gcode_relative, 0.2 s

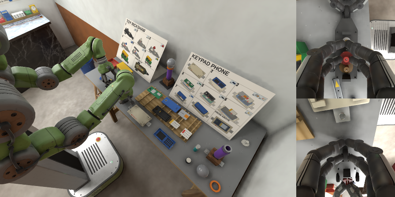R 439 -32 26, 0 31 -95, -100 1 0, 0, tips 18 -7 146, 18 6 146, -18 11 146, -18 -13 147. L 439 94 61, 1 -43 -90, -100 -1 0, 0, tips 18 5 146, 18 -8 146, -18 -14 147, -18 14 145. Base. Camera 255 -529 721, 35 47 -81, 79 -61 -1

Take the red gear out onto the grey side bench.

T2 G91 G1 X-1.2 Y-0.1 Z12.8
